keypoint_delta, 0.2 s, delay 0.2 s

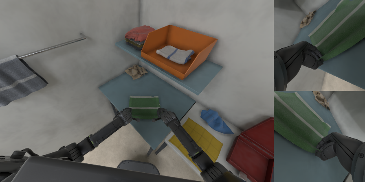R 169 708 335, 0 100 0, 3 0 100, 5, tips 14 34 101, 18 51 104, 3 53 104, -11 52 102, -23 53 92. L -55 709 338, -1 100 0, -2 0 -100, 4, tips 14 -35 101, 18 -52 104, 3 -52 104, -11 -51 102, -24 -53 92. Base. Head 7 50. Camera 1503, 0 77 64, 100 0 0

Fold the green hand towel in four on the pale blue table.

R500503500500499504500499495t500503500i500496499m500497499r500497500l500497500 L500503500500500504500500495t500496500i500506500m500504501r500504500l500504500 B500500500 E500500
